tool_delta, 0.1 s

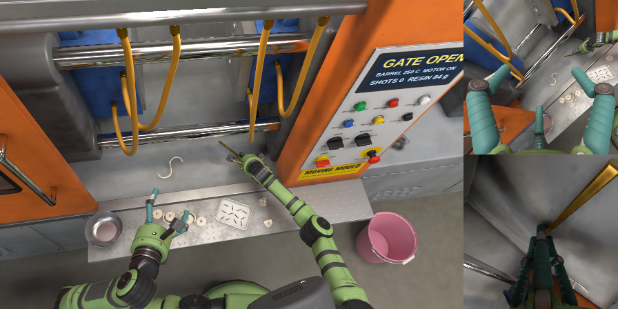R 164 1333 671, -22 72 66, 23 69 -68, 18. L -93 864 290, 14 38 91, 97 14 -21, 102. Camera 1332, 8 89 45, 100 -9 0

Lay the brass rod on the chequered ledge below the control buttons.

R500503502499497497498 L500500500
